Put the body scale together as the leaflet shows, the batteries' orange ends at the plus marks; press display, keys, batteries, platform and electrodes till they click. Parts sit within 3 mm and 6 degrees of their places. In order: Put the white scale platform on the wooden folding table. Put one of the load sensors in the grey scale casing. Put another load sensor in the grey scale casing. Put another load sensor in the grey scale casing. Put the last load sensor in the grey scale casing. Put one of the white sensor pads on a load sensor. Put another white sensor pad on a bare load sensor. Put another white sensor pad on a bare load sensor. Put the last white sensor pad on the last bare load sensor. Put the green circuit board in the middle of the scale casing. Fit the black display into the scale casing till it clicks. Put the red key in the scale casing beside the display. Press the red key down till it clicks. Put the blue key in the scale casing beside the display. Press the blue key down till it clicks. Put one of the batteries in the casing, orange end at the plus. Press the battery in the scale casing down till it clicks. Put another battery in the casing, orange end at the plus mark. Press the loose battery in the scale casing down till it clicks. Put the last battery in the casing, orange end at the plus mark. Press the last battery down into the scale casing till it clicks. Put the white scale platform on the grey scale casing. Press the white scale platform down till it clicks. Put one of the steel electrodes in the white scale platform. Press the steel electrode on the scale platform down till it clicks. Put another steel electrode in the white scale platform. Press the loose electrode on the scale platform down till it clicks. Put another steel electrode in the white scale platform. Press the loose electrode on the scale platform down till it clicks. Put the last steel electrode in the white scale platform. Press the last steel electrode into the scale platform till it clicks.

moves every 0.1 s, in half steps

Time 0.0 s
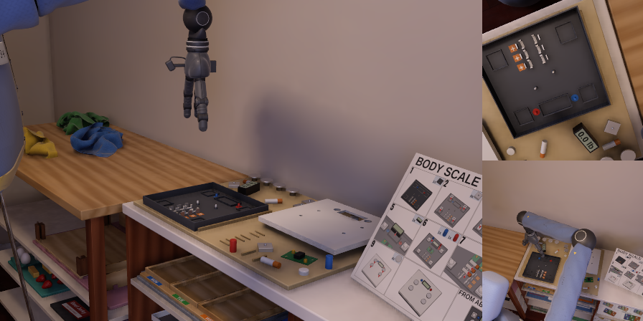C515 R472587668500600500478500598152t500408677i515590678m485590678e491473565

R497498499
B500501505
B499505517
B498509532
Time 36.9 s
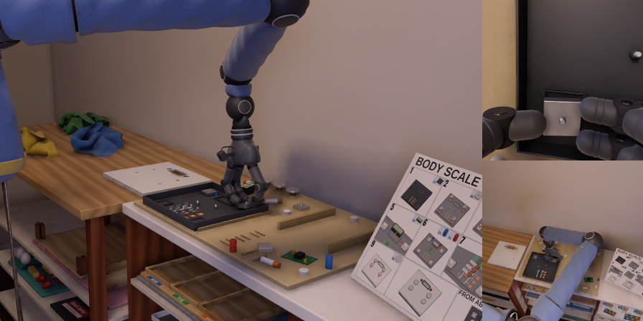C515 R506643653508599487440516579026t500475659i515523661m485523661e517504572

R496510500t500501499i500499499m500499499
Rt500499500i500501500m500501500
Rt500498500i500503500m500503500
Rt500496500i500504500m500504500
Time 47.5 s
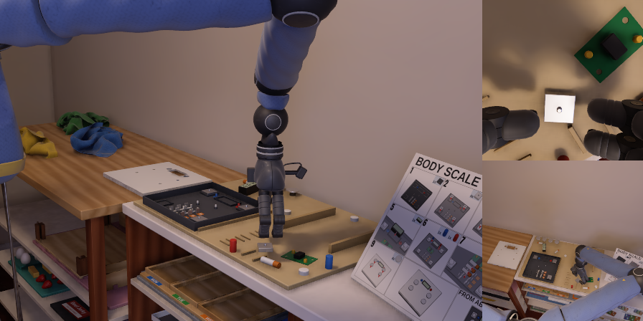C515 R517638587500600498507498400038t500469659i515530660m485530661e519500494

R496528502e503536496
R496532500500502500500e502546495
R497526499e501538493
R497520499
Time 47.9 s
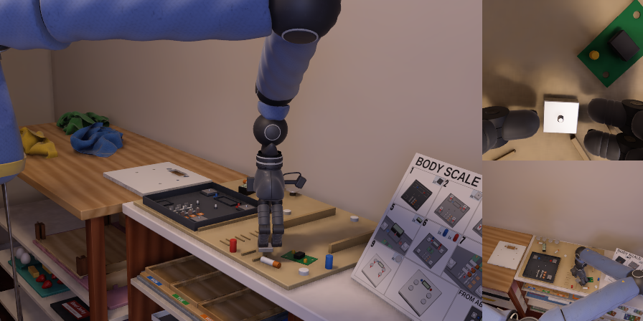C515 R516644587500600497506497400038t500469659i515530660m485530661e520506494

R496516500
hold
hold
R498496501
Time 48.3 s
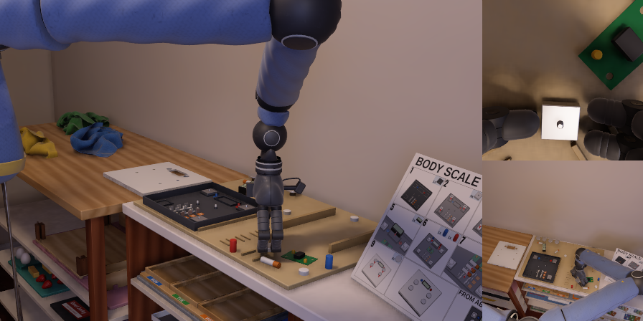C515 R516646587500600497506497400038t500469659i515530660m485530661e520508495

Rt500510500i500491500m500491500
Rt500514500i500488500m500487500
Ri500488500m500487500
Rt500498499i500500499m500500499
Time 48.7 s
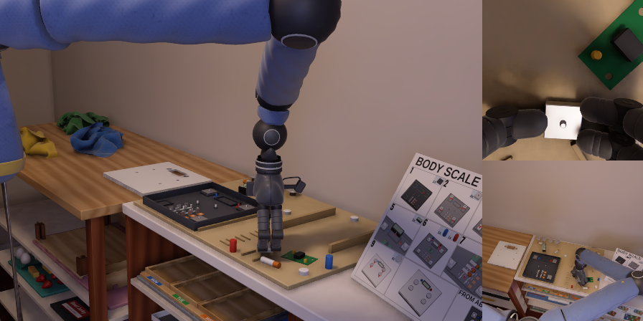C515 R516646587500600498506498400025t500476661i515524662m485524662e520508495

Rt500499496i500499497m500499497
Rt500500496
Rt500503498i500497499m500497499
hold
Rt500504499
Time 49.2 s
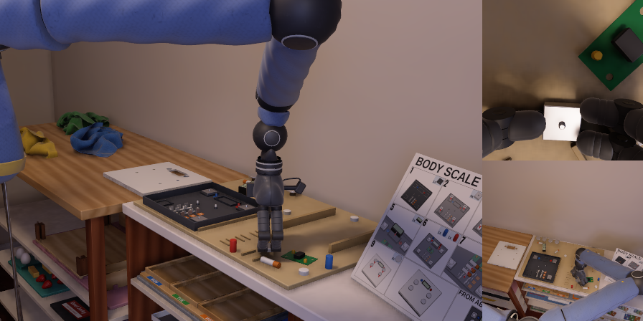C515 R516646587500600497506497400026t500474658i515523659m485523660e520508495

Ri500497499m500496499
Rt500505498i500496499
R498490501
R498474501
R487454511500504500500
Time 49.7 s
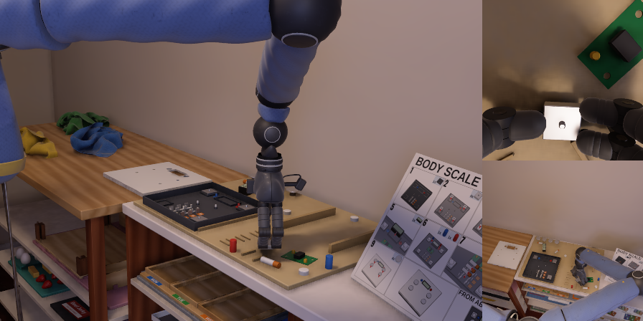C515 R516643587500600498506498400026t500475658i515523660m485523660e520507494

R471438527498510501500
R455448549496518502500
R438470568497524504500e514488573
R427492578495528504500
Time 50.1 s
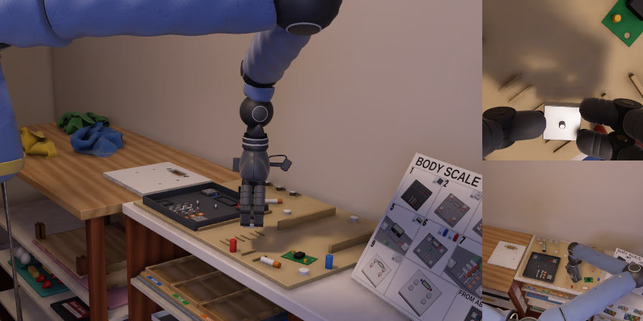C515 R506635598498600496492496400026t500475658i515523660m485523660e522503503

R424498582495530504500
R424498582495532504500
R426496581495530504500e505512598
R425496579495530504500e502508599
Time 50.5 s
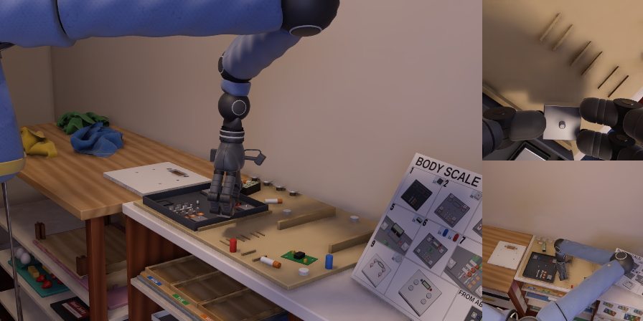C515 R493635614494600494472492404026t500475658i515523660m485523660e524505525

R425496579496530502500e499512594
R424496582496530502500e493518599
R424500582495530504500e488518599
R424496582495530504500e483484606
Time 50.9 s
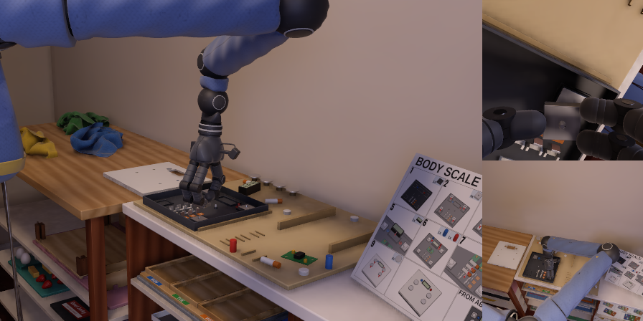C515 R475635633490599491449488415026t500475658i515523660m485523660e523507547

R424496582495530503500e480484605
R426496581495528503500e477502598
R425498579495528503500
R428498580495530503500
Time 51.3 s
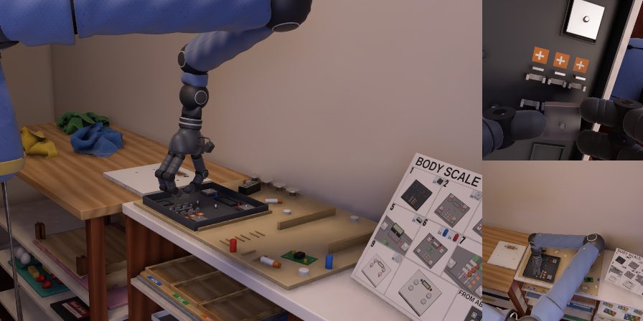C515 R460635650487599489432483428026t500475658i515523660m485523660e518506569

R427498578495530503500e469518586
R440504563494524501500e470494579
R459514540496514500500e475488559
R480516519500506500500e488498526
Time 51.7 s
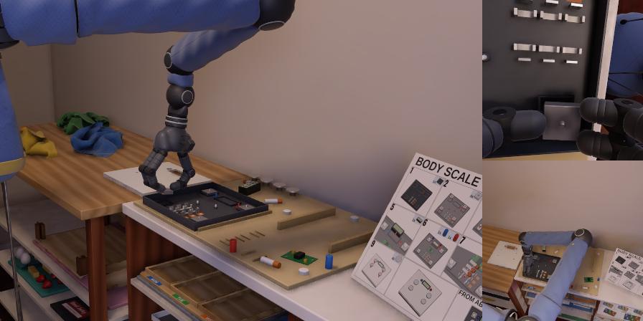C515 R449637662485598487423480440026t500475658i515523660m485523660e511507587

R492506506
R499500498
hold
hold
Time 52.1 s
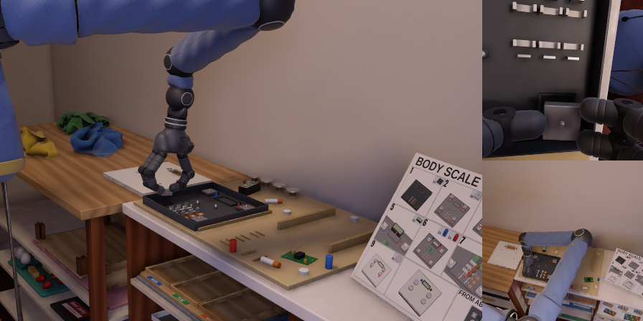C515 R449638662484598488423480440026t500475658i515523660m485523660e511507587

R495514504502500499500
R495528504504500498500
R496530502504500498500
R498522501t500504499m500497499
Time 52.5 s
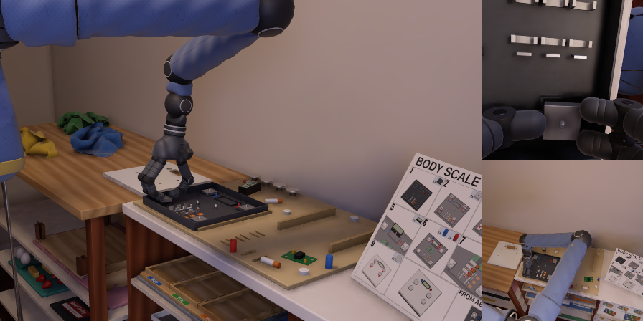C515 R449643662485598490422482440026t500475658i515523660m485523660e511510588

R498510501t500501500i500499500m500499500
Rt500499500i500501500m500501500
Rt500498500i500503500m500503500
Rt500496500i500504500m500504500
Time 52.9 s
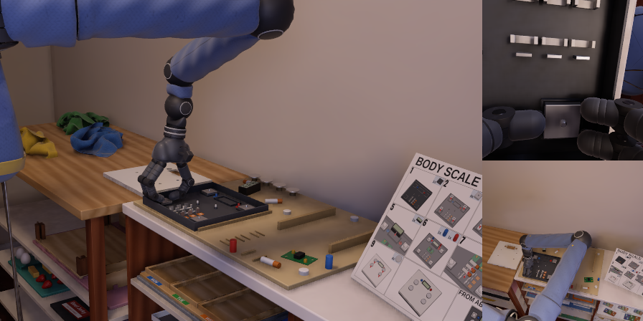C515 R449644663485598490422482439028t500473659i515525660m485525661e511511588

Rt500497500
hold
hold
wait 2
R500470500
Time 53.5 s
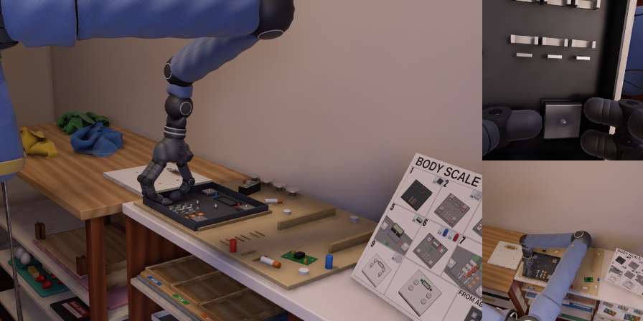C515 R449644663485598490422482439033t500471659i515527661m485527661e511511588

R510444497t500505500i500495499m500495499
R546446493501498497500t500504499i500498499m500498499
R580468485503498496500t500505500i500496500m500496500e517464454
R603484483502500495500t500501500i500499500m500499500
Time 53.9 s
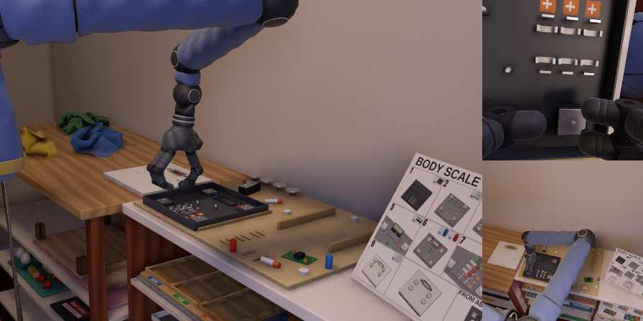C515 R459635661487599491423484439026t500475658i515524660m485524660e513504581

R607494483502502495500t500502499i500498499m500498499
R608498485504502494500t500498500i500499500m500499500
R607498483504500494500t500500499i500498499m500498499
R607496483504500494500t500500501i500499501m500499501
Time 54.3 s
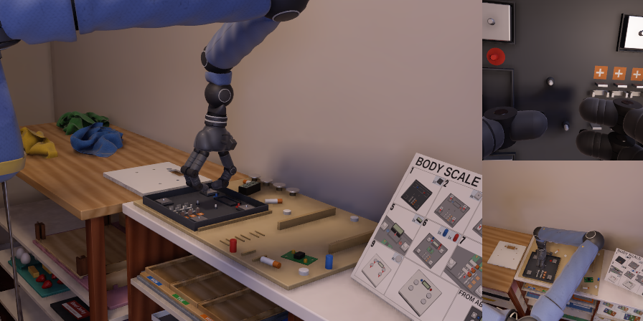C515 R482635657490599493422488439025t500475658i515523660m485523660e517501570

R606496484504500494500t500502500i500499500m500499500e511490459
R606496484504500494500t500500501i500501500m500501500e509492464
R606498484504500494500t500501500i500500501m500501500e508498467
R609496482504500494500i500500501m500500501e507500470
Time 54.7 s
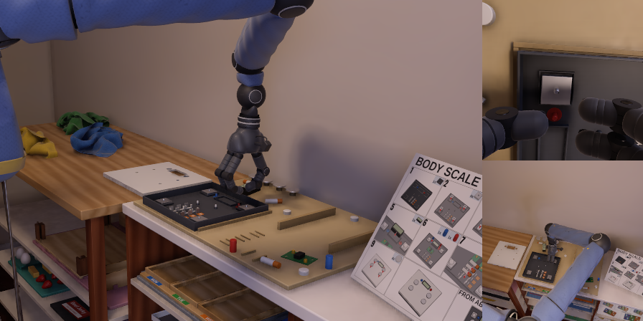C515 R506635654493600496422492439023t500476658i515522660m485522660e519499561

R607498481504502494500i500499500m500499500e506500475
R606496484504502494500i500500499m500499500
R598498486504500494500
R570508488502500495500
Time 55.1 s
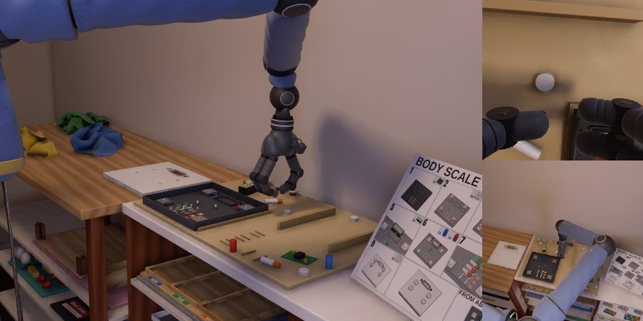C515 R526635650496600498421495439022t500477658i515522660m485522660e521498555

R539518492
R513514498
R501502502501500497500
hold
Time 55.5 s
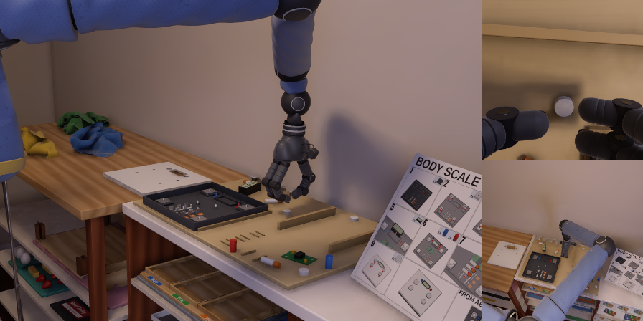C515 R534638649497600498421497439022t500477658i515522660m485522660e521500555

hold
hold
hold
R496506500500482500500
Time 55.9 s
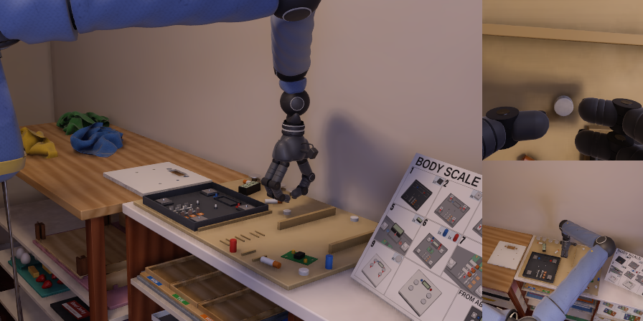C515 R534638649498600499421497439022t500477658i515522660m485522660e521500555

R494516501500466500500
R494526501499472498500
R496532500
R496532500
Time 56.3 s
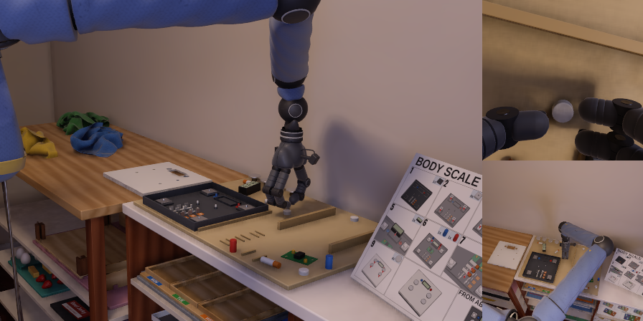C515 R533643649498600498433497426022t500477658i515522660m485522660e520502558

R497524499t500504500i500496500m500496500
R497510499m500495500e499510507
Rt500504500i500496500m500495500e498502505
R496496502t500503500i500496500m500495500
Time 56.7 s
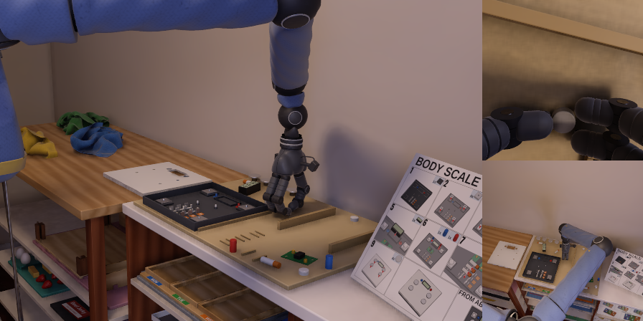C515 R533647649498600498432497426015t500481658i515519660m485518660e520503558

Rt500503500i500496500m500495500
Rt500503500i500496500m500495500
Rt500503500i500496500m500495500
Rt500499500i500500501m500499499
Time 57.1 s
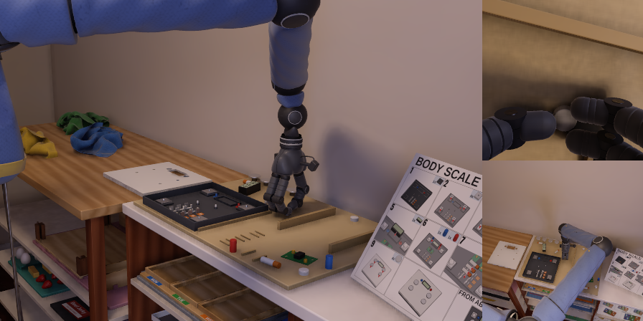C515 R533647649498600498432497426009t500483659i515516660m485514661e520503559

R497498499t500500499i500500499m500498498
hold
Rt500502499i500498499m500498499
hold
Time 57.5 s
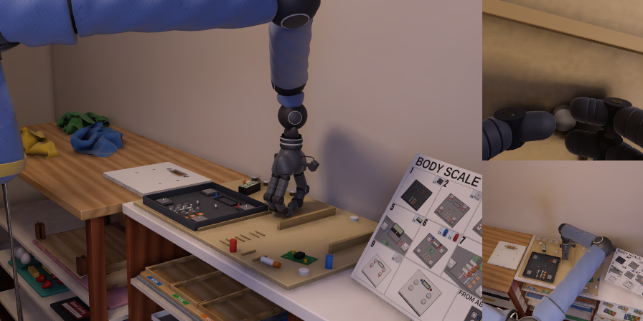C515 R533647649498600498432497426009t500483658i515515659m485513660e520503559

hold
R497480499
R494460501500502500500
R479438502500518500500
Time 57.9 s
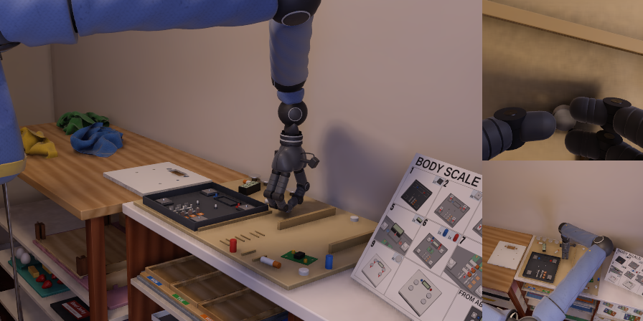C515 R533643649498600498432497427008t500483658i515515660m485513660e520501557

R457430503500536500500
R436450505500558500500
R419480506500574500500
R412498507501580502500
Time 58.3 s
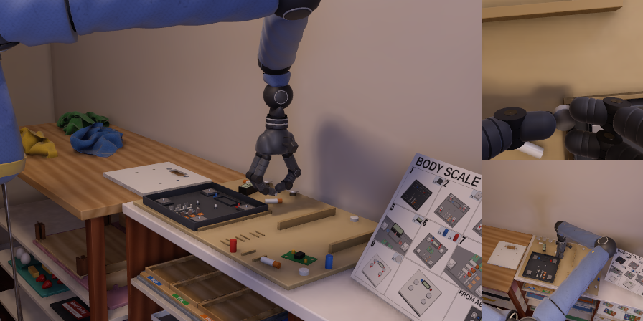C515 R524634650499600499413498451008t500483658i515515660m485513660e521500553

R414500506499578503500
R434508506499560503500
R457518503498538501500
R479516502500518500500
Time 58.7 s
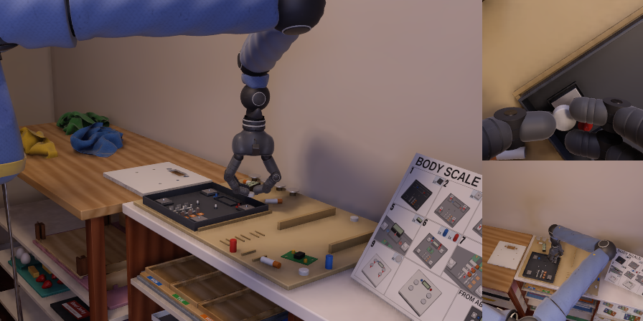C515 R508636651498600500400498501008t500483658i515515660m485513660e522507553

R492506502501506502500
hold
R497496499
R496496500
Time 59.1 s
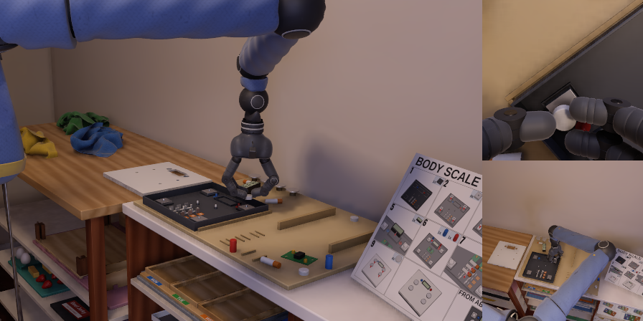C515 R507637651497600500400497504008t500483658i515515660m485513660e522508552

hold
R496502502
R494516505497500499500
R492528506
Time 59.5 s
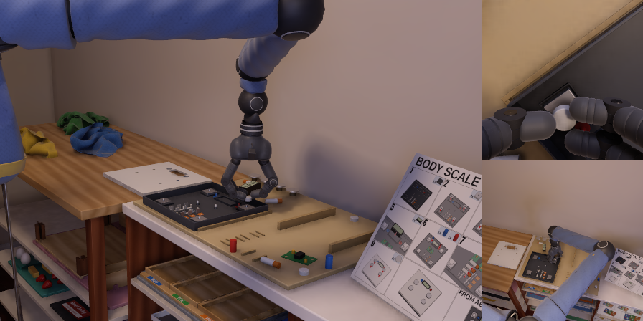C515 R507638652497600500400497504008t500483658i515515660m485513660e522509554

R492528506
R496518500499500498500t500501500
R497506499t500501500i500499500m500499500
Rt500499500i500501500m500501500
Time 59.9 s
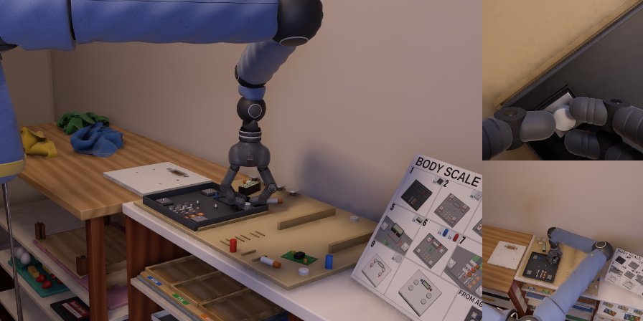C515 R506643652498600499400498504008t500483658i515515660m485513660e521512556

Rt500497500i500503500m500503500
Rt500496500i500505500m500505500
Rt500497500i500504500m500506500
hold
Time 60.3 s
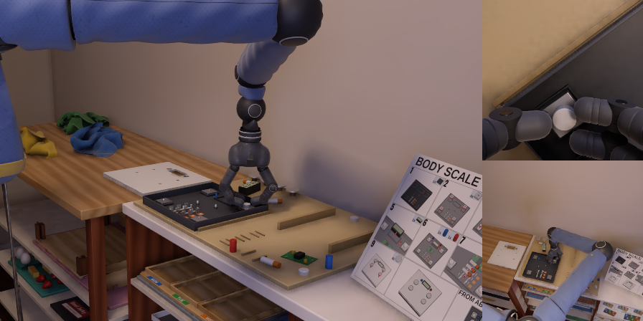C515 R506643652498600499400498504016t500479658i515519660m485518660e521512556

hold
hold
hold
R502470499500502500500
R513446498500508500500t500499500i500502500m500501500
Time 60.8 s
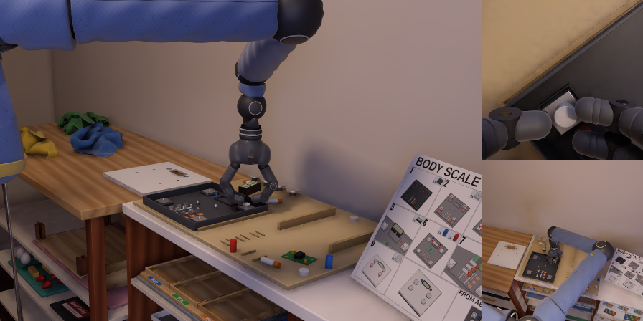C515 R507640652498600499400498505018t500479658i515519660m485520660e521511555

R547450492503524501500e507478468
R581476483503542501500m500501500
R604492476505552502500
R607500477505554502500
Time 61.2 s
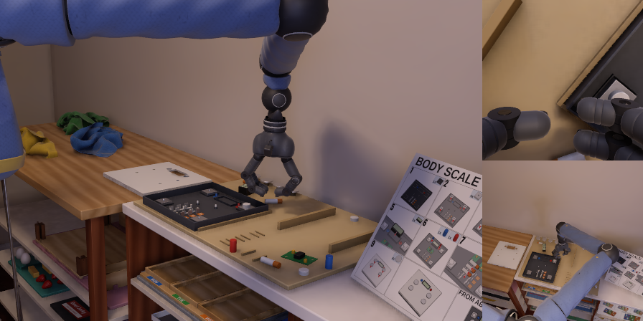C515 R524635648497600502406496535020t500478658i515521660m485521660e523509547

R606496479505552502500
R604496480504552503500
R601496479504552503500e503518479
R605496478505554502500e504514480
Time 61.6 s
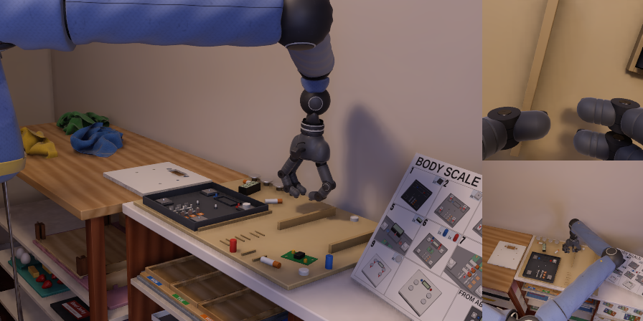C515 R547635644496600507427492568020t500478658i515521660m485521660e524512540

R603496479505552502500
R604494480504552505500
R603500479504552505500
R594498483504546505500
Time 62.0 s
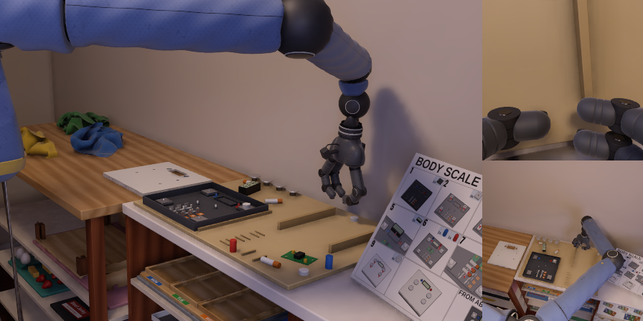C515 R570635639495599511458488590020t500478658i515521660m485521660e524516538

R565510486504534503500
R535516494502520499500
R512512497
hold
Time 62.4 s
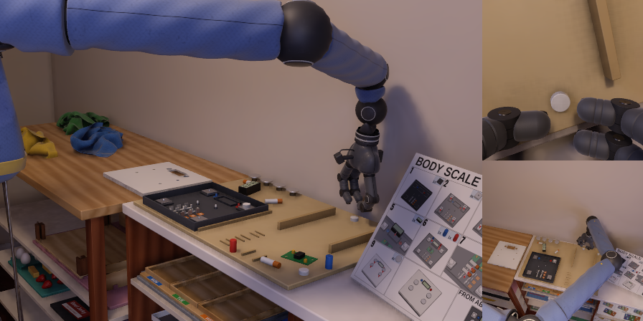C515 R578638638496599513470486594020t500478658i515521660m485521660e523520539

hold
R496496502500500500500
hold
hold
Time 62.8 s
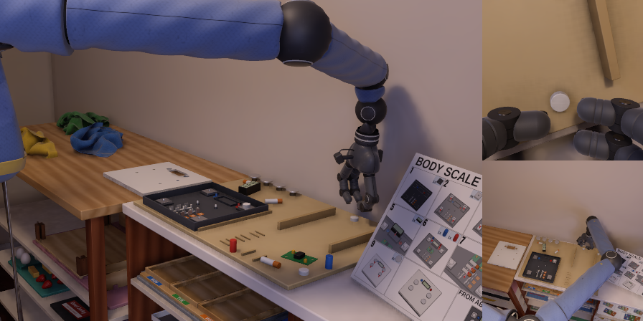C515 R578638638496599513470486594020t500478658i515521660m485521660e523520539

R494510501488500495500t500498501i500501500m500501500
R492522502479500493500
R492528506481500494500t500499500
R495528503m500501500
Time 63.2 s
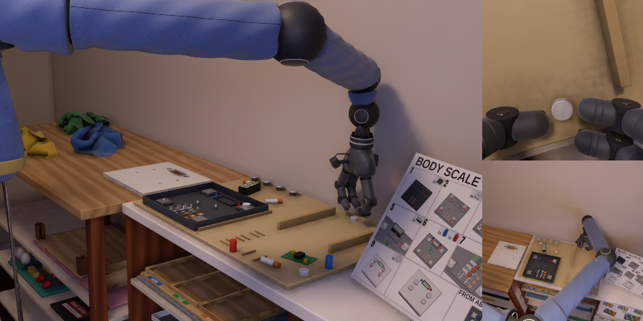C515 R577643638499600502470497595022t500477659i515522660m485521660e522521548

R496524497
R496516497
R497508499
hold
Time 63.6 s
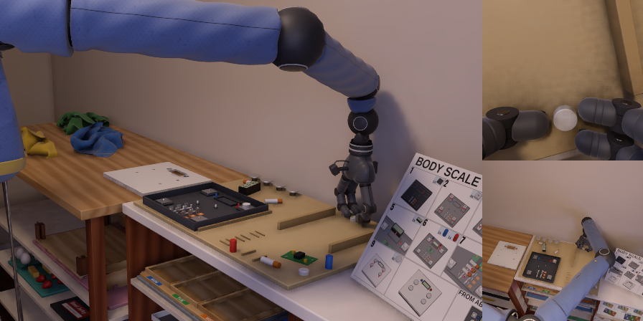C515 R577647638499600502470498595022t500477658i515522660m485522660e522523549

hold
Rt500504500i500496500m500495500
Rt500505500i500495500
Ri500495500m500495500
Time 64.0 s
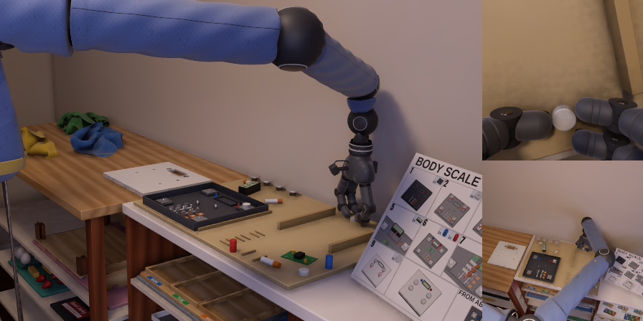C515 R577647638499600502470498595015t500481658i515519660m485518660e522523549

Rt500503500i500495500m500494500
Rt500503500i500495500m500495500
Rt500503500i500495500m500494500
Rt500498500i500495500m500494500
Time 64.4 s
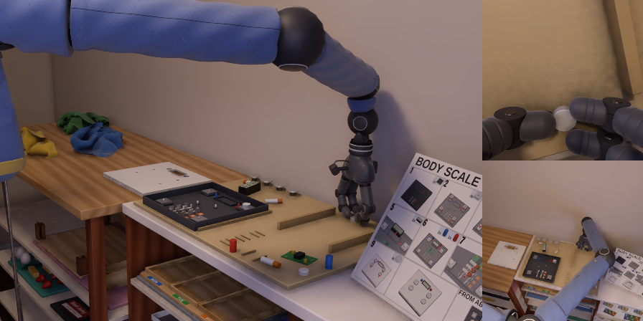C515 R577647638499600502470498595009t500483659i515515661m485513661e522523549

Rt500500499i500499499m500499499
Rt500502498i500499498m500499498
hold
Rt500504499i500498499m500498499
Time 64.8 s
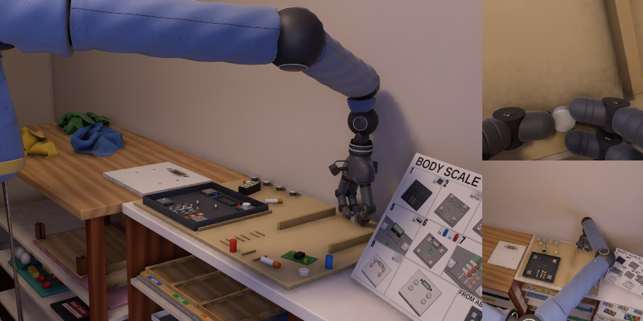C515 R577647638499600502470498595009t500482658i515514660m485513660e522523549

hold
hold
hold
R496480500e500492509
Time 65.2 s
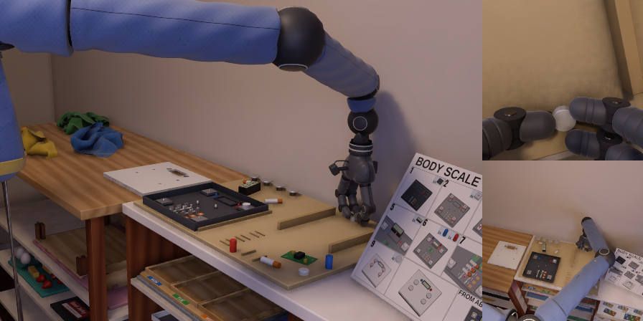C515 R577647638499600502470498595009t500482659i515515661m485513661e522523549

R494460501500498500500e500478504
R477438498500490500500
R454428496500480500500
R422448491500468500500
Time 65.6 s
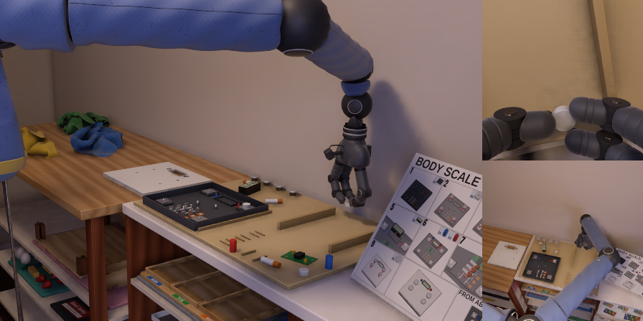C515 R571635638500600503461498592009t500482659i515515661m485513661e523516544

R399476489500458500500
R387496488498450501500e504488467
R386498489498448501500
R386498489498450501500
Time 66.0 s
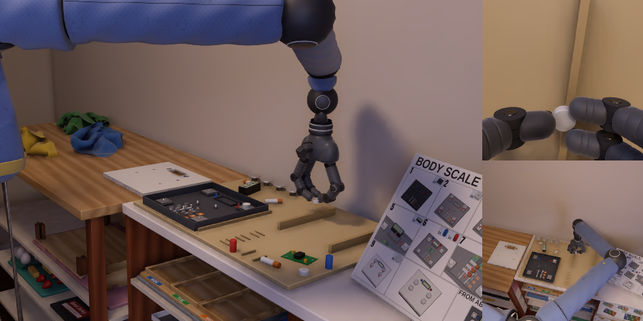C515 R551634635500600502434498575009t500482659i515515661m485513661e524511535

R386498489498452501500
R386498489498450501500e501488488
R385498487499450503500e499490494
R387498488499450503500e499494498
